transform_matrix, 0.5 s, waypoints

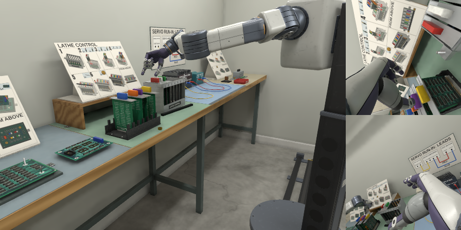R 469 -205 1232, 2 97 -23, 95 5 31, 96, tips 15 -12 123, 21 106 124, 4 106 125, -13 107 122, -28 104 102. L 560 510 1056, -22 62 -75, -94 -34 -1, 43, tips 15 -7 125, 15 -86 125, 7 -44 74, -10 -40 66, -21 -39 59. Base. Camera -468 1159 1216, 76 -58 -29, -61 -79 -1
right matrix: -0.318 0.948 0.021 0.469 0.221 0.053 0.974 -0.205 0.922 0.315 -0.226 1.232; gripper: 0.096; thumb: 0.015 -0.012 0.123; index: 0.021 0.106 0.124; middle: 0.004 0.106 0.125; ring: -0.013 0.107 0.122; little: -0.028 0.104 0.102
left matrix: 0.263 -0.939 -0.222 0.560 -0.706 -0.344 0.619 0.510 -0.658 -0.007 -0.753 1.056; gripper: 0.043; thumb: 0.015 -0.007 0.125; index: 0.015 -0.086 0.125; middle: 0.007 -0.044 0.074; ring: -0.010 -0.040 0.066; little: -0.021 -0.039 0.059
base: 0.000 0.000 0.000

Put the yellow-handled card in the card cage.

right matrix: -0.322 0.947 0.018 0.469 0.217 0.056 0.975 -0.205 0.922 0.317 -0.223 1.233
left matrix: 0.260 -0.940 -0.220 0.529 -0.712 -0.341 0.614 0.550 -0.652 -0.003 -0.758 1.002; gripper: 0.044; index: 0.015 -0.087 0.125; middle: 0.007 -0.043 0.073
